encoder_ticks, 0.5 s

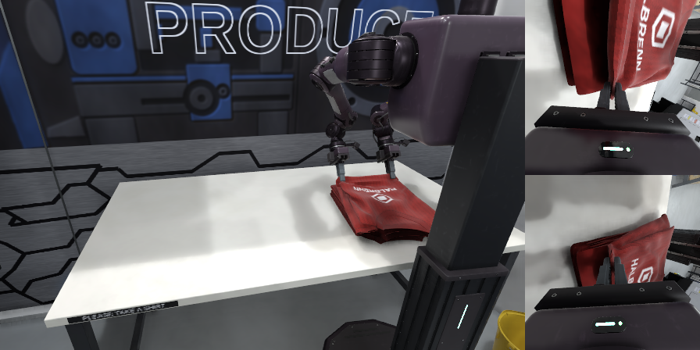R joints 83 4 -134 58 -70 47 50, 412 -114 903, -60 0 -80, -80 0 60, 7. L joints 83 2 -134 56 -71 47 50, 413 104 902, -59 0 -80, -80 0 59, 8. Torso joints 869. Base. Camera -615 569 1400, 91 -12 -41, -13 -99 1
2995,2096,522,2704,1247,2578,2615,7,2987,2074,525,2681,1236,2582,2612,8,869,0,0,2048

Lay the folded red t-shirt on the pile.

2970,2046,471,2617,1240,2643,2577,6,2964,2025,472,2596,1232,2647,2575,6,869,0,0,2048
